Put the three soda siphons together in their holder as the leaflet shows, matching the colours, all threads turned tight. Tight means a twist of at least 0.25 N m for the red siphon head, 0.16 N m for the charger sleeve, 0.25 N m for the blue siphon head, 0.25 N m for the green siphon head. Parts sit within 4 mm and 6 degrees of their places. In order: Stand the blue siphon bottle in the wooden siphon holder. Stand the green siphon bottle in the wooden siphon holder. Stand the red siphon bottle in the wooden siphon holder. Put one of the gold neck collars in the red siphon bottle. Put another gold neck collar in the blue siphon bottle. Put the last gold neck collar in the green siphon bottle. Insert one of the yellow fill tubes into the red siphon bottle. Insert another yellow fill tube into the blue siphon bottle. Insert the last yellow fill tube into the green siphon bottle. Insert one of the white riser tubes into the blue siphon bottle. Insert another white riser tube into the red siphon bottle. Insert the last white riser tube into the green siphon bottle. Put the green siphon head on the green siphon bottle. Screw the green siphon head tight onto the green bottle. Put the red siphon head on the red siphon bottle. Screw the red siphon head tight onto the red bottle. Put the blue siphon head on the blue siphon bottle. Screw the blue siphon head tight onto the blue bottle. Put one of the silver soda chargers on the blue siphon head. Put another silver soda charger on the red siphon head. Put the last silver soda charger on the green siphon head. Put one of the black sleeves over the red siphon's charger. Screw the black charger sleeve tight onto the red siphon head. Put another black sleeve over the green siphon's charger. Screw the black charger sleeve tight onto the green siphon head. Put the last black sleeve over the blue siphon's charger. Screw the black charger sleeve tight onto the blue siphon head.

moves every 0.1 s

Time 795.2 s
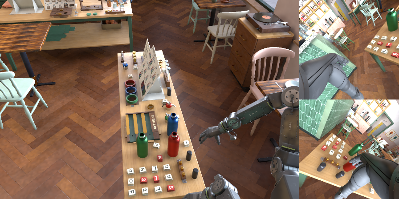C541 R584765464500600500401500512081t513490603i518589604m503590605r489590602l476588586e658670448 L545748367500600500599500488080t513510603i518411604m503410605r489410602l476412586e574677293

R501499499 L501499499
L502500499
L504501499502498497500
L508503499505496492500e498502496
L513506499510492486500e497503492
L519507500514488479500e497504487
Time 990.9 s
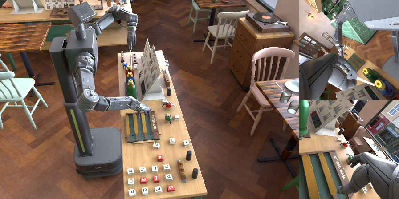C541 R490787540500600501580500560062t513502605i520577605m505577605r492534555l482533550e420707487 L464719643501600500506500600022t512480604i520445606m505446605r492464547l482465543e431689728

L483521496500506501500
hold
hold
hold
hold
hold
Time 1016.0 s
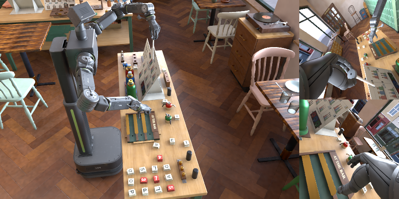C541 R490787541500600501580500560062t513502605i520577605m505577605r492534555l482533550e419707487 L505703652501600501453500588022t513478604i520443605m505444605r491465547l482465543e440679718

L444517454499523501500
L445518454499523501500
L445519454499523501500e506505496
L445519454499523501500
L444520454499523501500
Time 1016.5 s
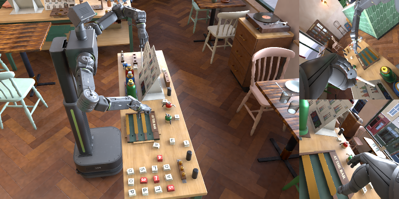C541 R490787540500600501580500560062t513502605i520577605m505577605r492534555l482533550e419707487 L484710634501600501481500598022t513478604i520443605m505444605r491465547l482465543e441681718

L445520455499522501500
L448523458500521501500
L454525463499519501500e516506484
L465527473499514501500
L477526483499509501500
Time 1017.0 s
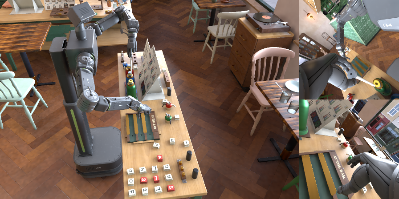C541 R490787540500600501580500560062t513502605i520577605m505577605r492534555l482533550e419707487 L466720619501600501506499600022t513478604i520443605m505444605r491465547l482465543e446682712

L488519492
hold
hold
hold
hold
L498500501
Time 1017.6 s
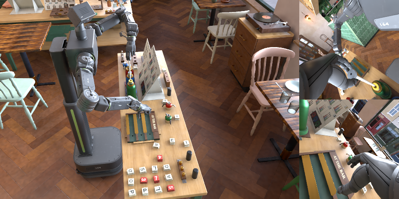C541 R490787540500600501580500560062t513502605i520577605m505577605r492534555l482533550e419707487 L465723617500600500509500600022t513478604i520443605m505444605r491465547l482465543e448684711

hold
L499501505498500499500
L499502508497500499500
L499504508
L499506505498500500500
L499508502
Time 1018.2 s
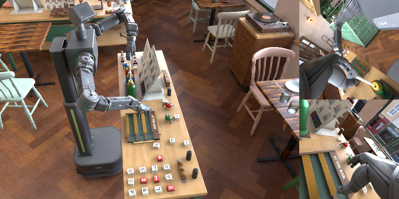C541 R490787541500600501580500560062t513502605i520577605m505577605r492534555l482533550e419707487 L465725619501600498509502600022t513478604i520443605m505444605r491465547l482465543e446686714

L499511501
L499518501
L498526501
L498534501e502514502
L498540501e503517500
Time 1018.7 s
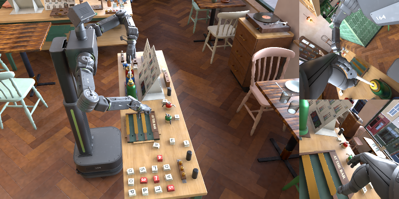C541 R490787540500600501580500560062t513502605i520577605m505577605r492534555l482533550e419707487 L465733619500600497509503600022t513478604i520443605m505444605r491465547l482465543e447691714

L499544501e503518500
L499546501
L499546501
L498546501
L498546501
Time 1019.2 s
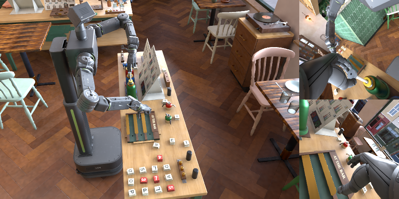C541 R490787540500600501580500560062t513502605i520577605m505577605r492534555l482533550e419707487 L465751619500600497509503600022t513478604i520443605m505444605r491465547l482465543e448699714

L498546501
L499545501e503520496
L499542501e503518495
L499533501e502515496
L498524501
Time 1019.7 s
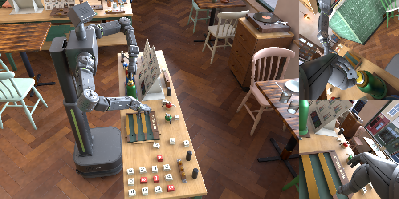C541 R490787540500600501580500560062t513502605i520577605m505577605r492534555l482533550e419707487 L465768619500600497509503600022t513478604i520443605m505444605r491465547l482465543e449707712

L498514501
hold
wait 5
L499500501
hold
hold
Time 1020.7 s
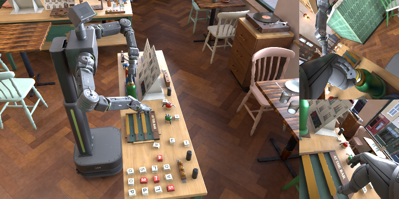C541 R490787540500600501580500560062t513502605i520577605m505577605r492534555l482533550e420707487 L465771619500600497509503600022t513478604i520443605m505444605r491465547l482465543e449709712

R508502505500503500500t500501500i500499500m501499500 Lt500493499i499505499m500504499
R519505510500506500500t500507500i499496500m500497500r500500499l500500499 Lt500501500i500501500m500501500
R533509517500509500500t500501500i500499500m500499500r500500501l501500500 Li500499500m500499500
R544512522499512500500t500507500i500496500m500496500r500500499l500500499 Lt500501500i500498500m500498500
R552514526499515499500t500498500i500501500m501500500r500500501l500500501 Lt500501500i500497500m500497500
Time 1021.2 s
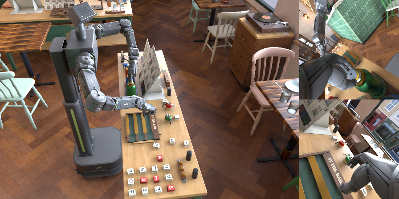C541 R500791545499600500585501552054t513507605i520573605m505573605r492534555l482533550e428711490 L465772619500600497509503600026t512480604i521441605m505442605r491465547l482465543e449709712

R557515527499516499500t500498500i500501500 Lt500502500i500497500m500497500
R559516528500517499500m500501500 L498500501t500507500i500494500m500493500r500500502l500501502
R558516528500517499500 Lr500501503
R556515528500516499500l500500499 Lr501503504l501502504
R553514526499515499500 Lr500501505l500500503
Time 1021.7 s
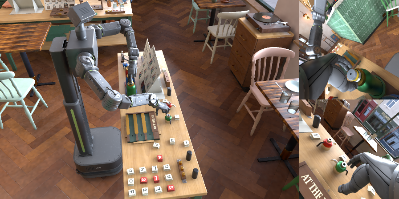C541 R523798555499600501595501532058t512504605i520575605m505574605r492534556l482533550e447721503 L465772619500600497509503600039t512487604i521435605m505435605r492467551l482467546e449709712

R543512522499513499500 Li499499500l500500503
R533508517499510498500e526512531 L498498501500500499500t500502500i499498500m500498500r500499503l500500502
R520504511 L492494500500501496500t500507500i500492500m500492500r500500502
L485492500500502491500t500513500i500487500m500487500
R503500502500501499500 L472501500500505483500t500516500i500484500m500484500l500500501
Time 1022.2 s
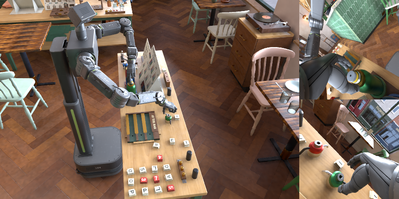C541 R534801561500600500597500522058t512504605i520575605m505574605r492534556l482533550e457725513 L463770619506600497510502599059t512496605i520424606m506424605r491466555l482467549e449708713

L460514499500507475500t500514500i500487500m500486500
R499499500 L451528498498509469500
L448538497497509466500
L452540498495507464500
L458538500494504464500t500501500l501501500
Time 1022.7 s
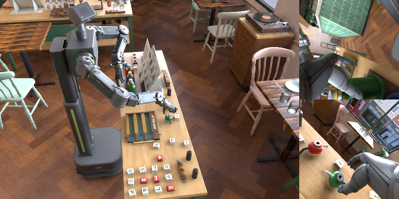C541 R535801560500600500598500522058t512504605i520575605m505574605r492534556l482533550e457725514 L446783619545589493521497598080t512507604i520414605m506413605r491466555l482467549e442725716

L467531504493499463500
L475524508493495463500
L483516512494490463500l500500501
L489512514495488464500
L494509514496486464500e446531500
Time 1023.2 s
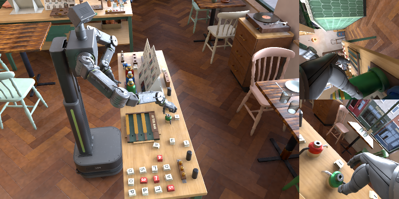C541 R534800560500600500598500522058t512504605i520575605m505574605r492534556l482533550e457725514 L440790622582557493510498599080t512508604i520414605m506413605r491466555l482467550e417748721

L499508513498485464500
L502508507499485464500
L506510501500486465500
L510514491501489469500
L513517482502492473500
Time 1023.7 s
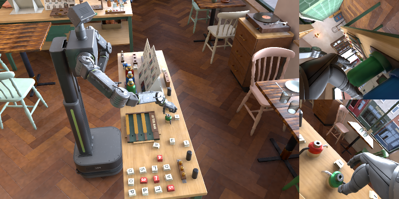C541 R534801560500600500598500522058t512504605i520575605m505574605r492534556l482533550e457725514 L443793624598515509491500600080t512508604i520414605m506413605r491466555l482467550e404760715

L514516477502495480500
L512513478501498486500
L508509484
Le507504489
hold
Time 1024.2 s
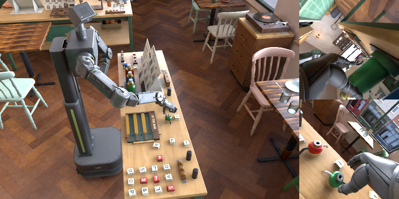C541 R535801560500600500598500522058t512504605i520575605m505574605r492534556l482533550e457725514 L447797617599499512488501599080t512508604i520414605m506413605r491466555l482467550e406767704

hold
hold
R499499501
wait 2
R499499502
R499498502
hold
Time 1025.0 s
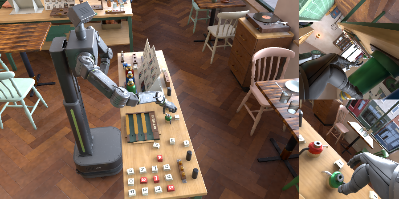C541 R535800561500600500598500522058t512504605i520575605m505574605r492534556l482533550e457725514 L447797617599500511489500599080t512508604i520414605m506413605r491466555l482467550e407767703

hold
R499499501
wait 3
Lt500501500i499499500r500501504
Lt500502500i498498499m499499500r500499521l501502511
Lt500502499i498497499m498498500r498478542l499492532
Lm498497500r497448540l495465539
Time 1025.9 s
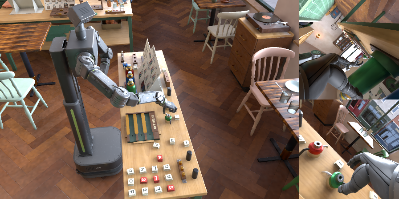C541 R535800561500600500598500522058t512504605i520575605m505574605r492534556l482533550e457725514 L447797617599500511489500599080t512509603i518413605m504412605r490457590l483466575e407767704

Lr498449523l493448523
Lr500470505l496458504
Lr501488499l499478495
Lr501493499l500490496
Lr500495499
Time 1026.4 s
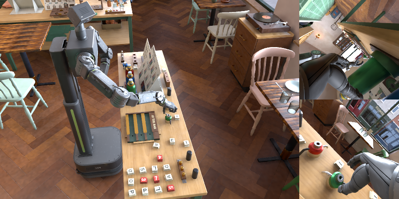C541 R535800561500600500598500522058t512504605i520575605m505574605r492534556l482533550e457725514 L447797617599500511489500599080t512510603i518411604m503410605r490411603l476414587e407767704

hold
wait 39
R497508500 L507499502t500497501i500503501m500504500r500503500l500501501
R496517499 L516499503501499500500
R496527499 L524499503
R497531500 L527499504r500501500
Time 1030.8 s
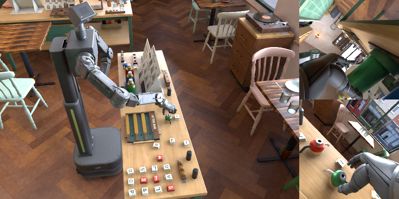C541 R534805561500600500598500522058t512504605i520575605m505574605r492534556l482533550e457727515 L451797617599500512488500599080t512508604i518414605m503414605r489413602l477415587e408766704

R498531500 L529499504500500500500
R498529500 L528499504
R498523500 L527499504
R499517501t500501500i500497500m500497500 L523500504t500495501i500502500m500502500r500502500l500501500
R499510501t500504500i500495500m500495500 L516499503t500493501i500505500m500504500r500504500l500502501e511495501
